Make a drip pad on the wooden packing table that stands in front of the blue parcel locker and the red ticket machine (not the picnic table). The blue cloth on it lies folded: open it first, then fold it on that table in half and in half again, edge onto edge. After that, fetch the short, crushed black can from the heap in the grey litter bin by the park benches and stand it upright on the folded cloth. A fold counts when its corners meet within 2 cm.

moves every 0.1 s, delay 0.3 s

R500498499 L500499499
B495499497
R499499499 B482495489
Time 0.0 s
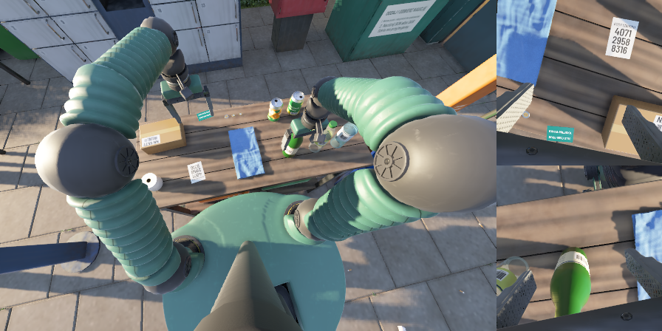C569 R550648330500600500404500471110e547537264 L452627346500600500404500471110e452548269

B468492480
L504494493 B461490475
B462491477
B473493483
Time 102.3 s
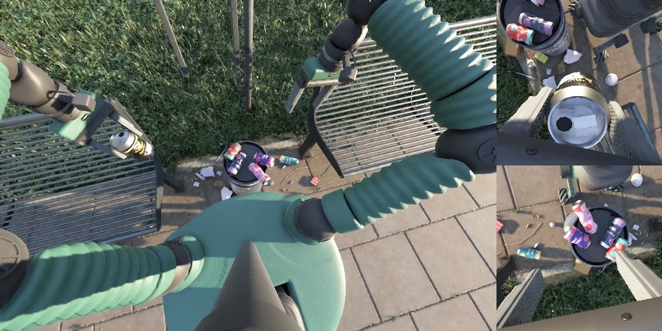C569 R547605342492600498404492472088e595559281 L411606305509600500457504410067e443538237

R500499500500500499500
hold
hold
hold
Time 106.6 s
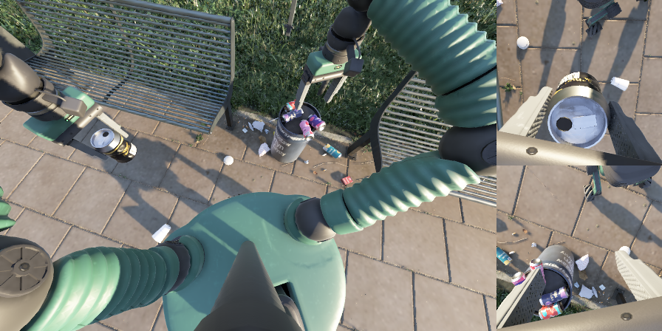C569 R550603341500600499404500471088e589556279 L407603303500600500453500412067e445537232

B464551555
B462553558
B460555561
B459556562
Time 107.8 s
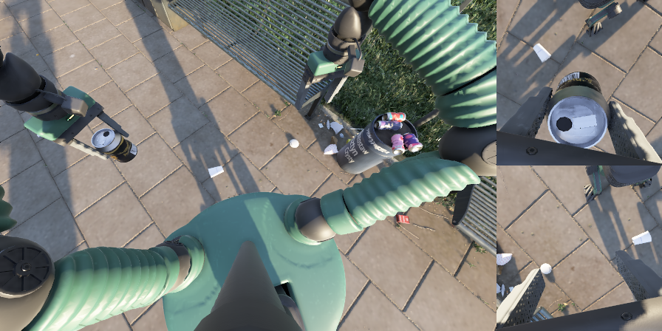C569 R551603342500600499404500471088e589556279 L408603303500600500453501412067e445537230

B459557562
B460555560
B462553559
B463551556
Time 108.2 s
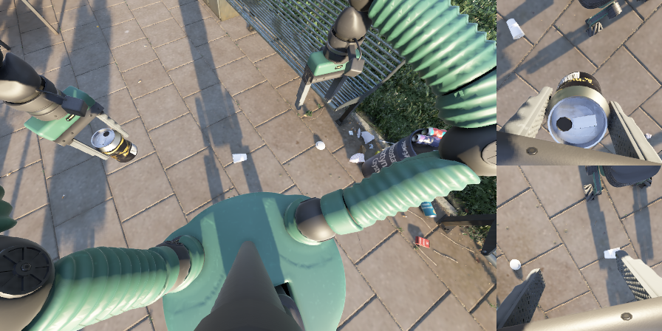C569 R551603342501600499404500471088e593556280 L408603303500600501453501412067e448537235

B465549553
B467546550
B470543547
B472540544
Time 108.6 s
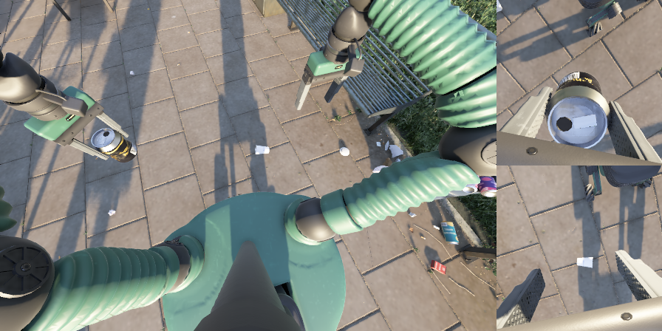C569 R551602342501600499404501471088e590556279 L408603303501600501453501412067e446537232

B475536540
B478532535
B480529531
B483525527
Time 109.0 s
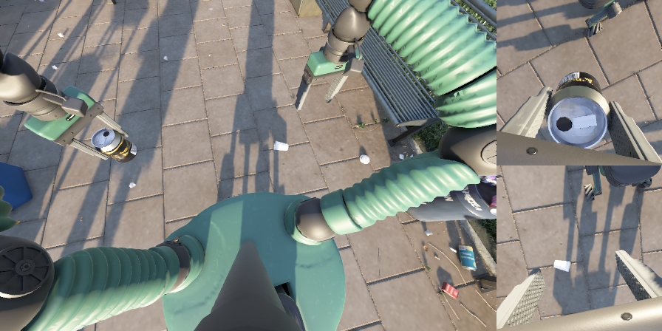C569 R551602342501600500404501471088e593556280 L408603303501600501453501412067e448537236

B486521522
B489516518
B492512513
B496507508
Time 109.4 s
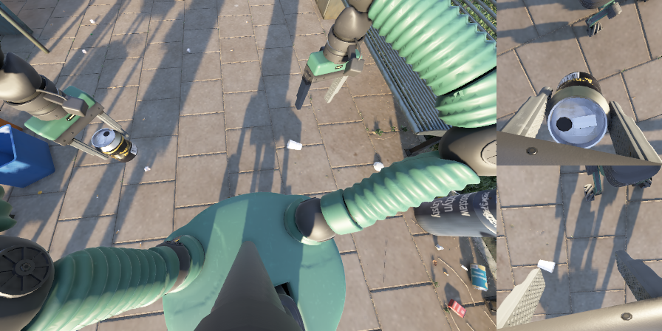C569 R551602342501600500404501471088e593556281 L408603303500600501453501412067e448537236

hold
B502502503
B505505507
B509510512
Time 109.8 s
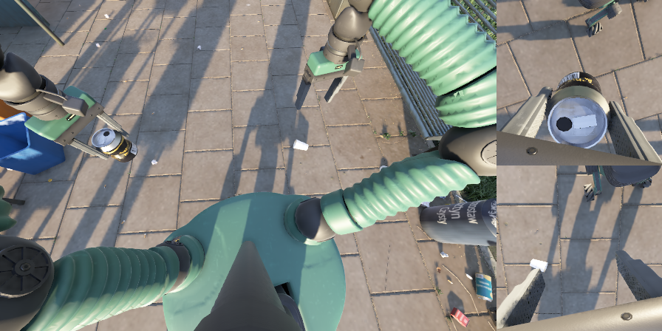C569 R551602342501600500404501471088e593556281 L408603304501600501453501412067e448537236

B514514517
B518518523
B521522528
B524525532
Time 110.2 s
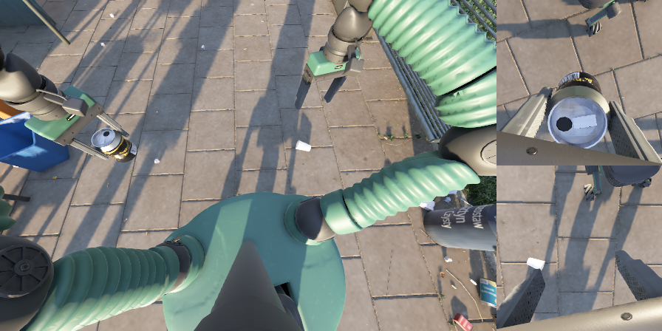C569 R550603342500600500404500471088e591556280 L407602303500600500453500412067e446537236

B527529537
B530532541
B534535545
B536538549
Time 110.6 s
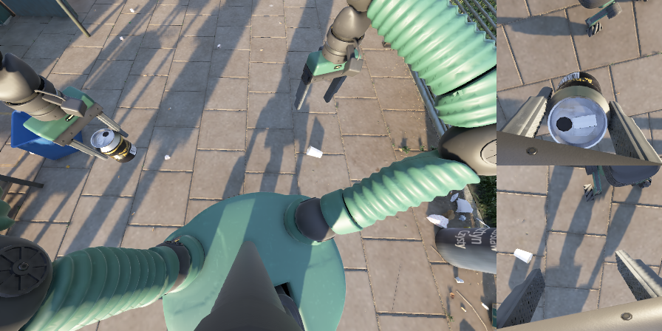C569 R550603342500600500404500471088e591556280 L407603303500600500453500412067e446537235

B538542553
B541545556
B543547559
B544549561
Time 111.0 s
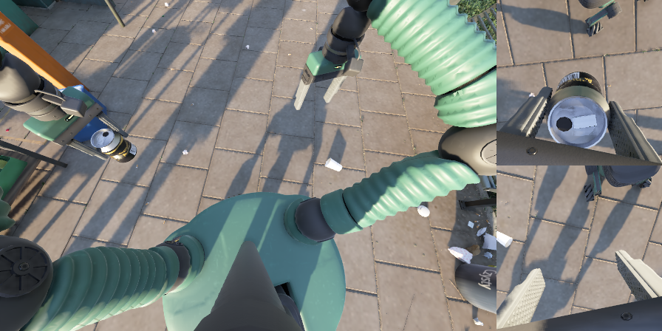C569 R550603342500600499404500471088e591556280 L407603303500600501453500412067e446537235

B546551563
B548552565
B548553567
B548554568
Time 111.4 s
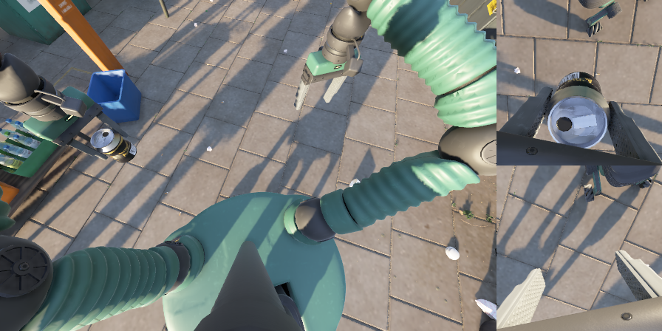C569 R550603341500600499404500471088e591556280 L407603303500600500453500412067e446537235

B549555568
B549555569
B549555569
B549554568
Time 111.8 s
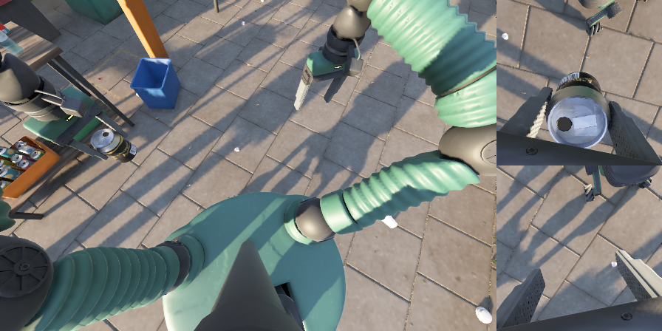C569 R550603341500600499404500471088e591556279 L407603303500600500453500412067e446537235

B548553566
B547552565
B546551564
B545549562
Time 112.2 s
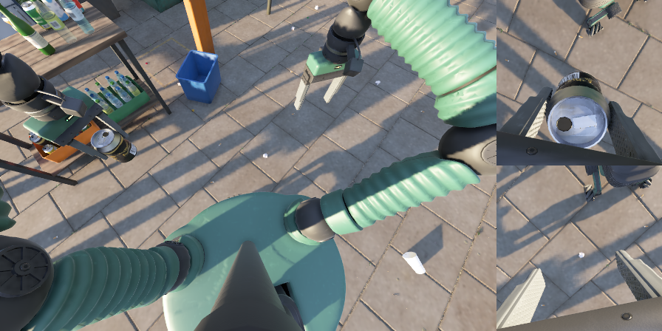C569 R550603341500600499404500471088e587556283 L407603303500600500453501412067e444537235

B543547559
B541545556
B538542553
B536539550
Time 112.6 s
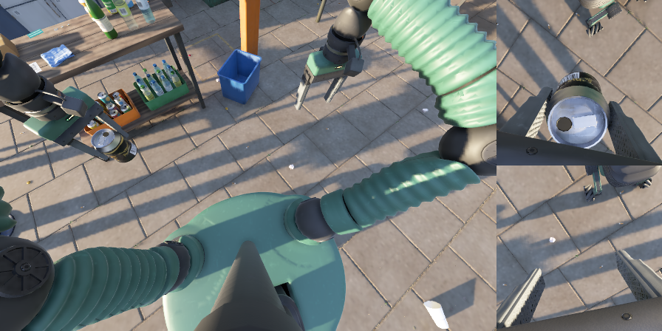C569 R550603341500600499404500471088e588556283 L408603303500600500453501412067e444537235

B534536546
B531532541
B527529537
B524525533
